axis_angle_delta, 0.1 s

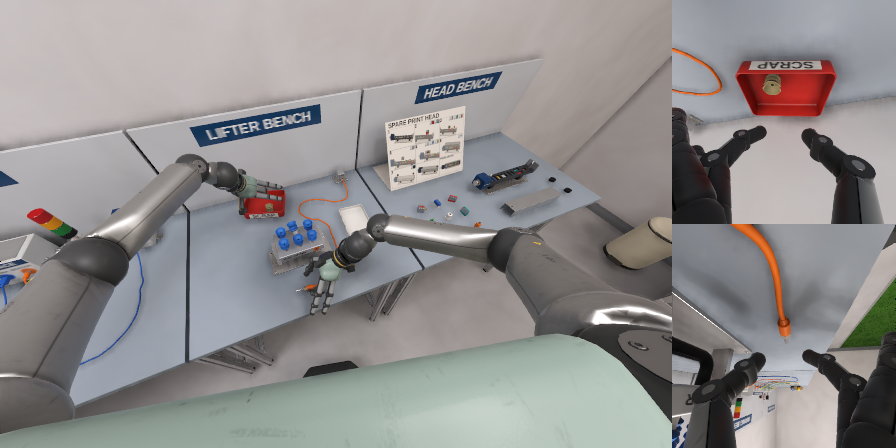R 437 30 56, -4 66 -75, -99 -12 -5, 42, tips 0 -31 145, 23 102 129, 0 29 147, -23 102 129. L 781 204 147, 54 -9 -83, 16 99 0, 40, tips 0 30 145, 23 -102 129, 0 -28 146, -23 -98 134. Base. Camera 131 -11 754, 60 -9 -79, -15 -99 0

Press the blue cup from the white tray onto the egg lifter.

right position: 0.0 0.0 0.0; rotation: -0.74 -0.02 -0.67 0.2; gripper: 4.2; thumb: 0.0 0.0 0.0; index: 0.0 0.0 0.0; middle: 0.0 0.0 0.0; ring: 0.0 0.0 0.0
left position: 0.0 0.0 0.0; thumb: 0.0 0.0 0.0; index: 0.0 0.1 0.1; middle: 0.0 0.1 0.0; ring: 0.0 -0.5 -0.5
base: 0.0 0.0 0.0
